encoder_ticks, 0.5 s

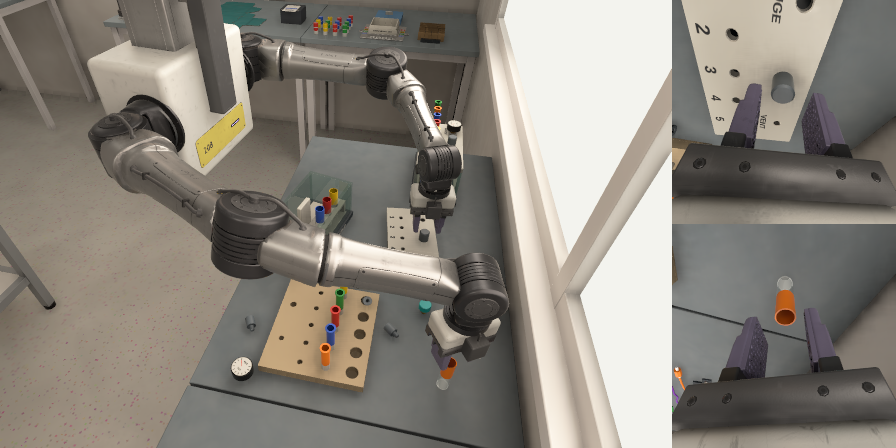R joints 95 28 -112 46 -72 79 68, 701 -328 111, 0 1 -100, 79 61 0, 38. L joints 90 12 -103 72 94 -78 -15, 601 24 71, 0 1 -100, 97 26 1, 42. Torso joints 320. Base. Camera 636 -747 739, -24 70 -67, 94 33 1
3129,2370,772,2574,1224,2948,2817,38,3075,2183,872,2869,3118,1164,1877,42,320,0,0,2048

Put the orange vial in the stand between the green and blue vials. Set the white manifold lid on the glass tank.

3118,2361,771,2560,1220,2940,2820,38,3071,2182,871,2867,3115,1168,1877,42,320,0,0,2048
